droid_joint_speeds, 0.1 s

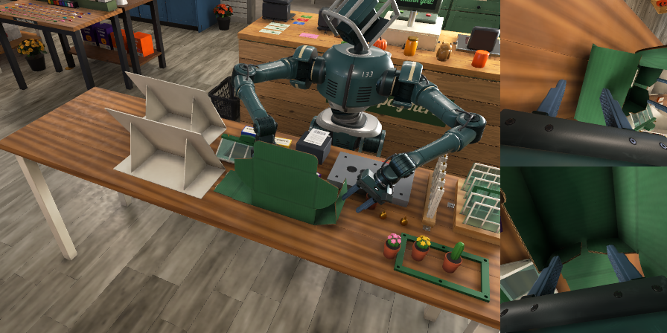R joints 100 31 -107 76 -79 81 -46, 554 -185 88, 0 1 -100, 100 -2 0, 72. L joints 89 44 -97 84 -66 53 33, 563 141 83, 17 -56 -81, 0 -82 57, 55. Torso joints 363. Base. Camera 1542 201 960, -72 -32 -62, -41 91 0

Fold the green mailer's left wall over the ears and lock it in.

[-0.01, -0.01, 0.00, -0.02, 0.00, 0.00, -0.01, 0.37, 0.05, -0.12, -0.01, 0.01, -0.05, -0.02, 0.16, 0.35, 0.000, 0.000, 0.000, 0.00]
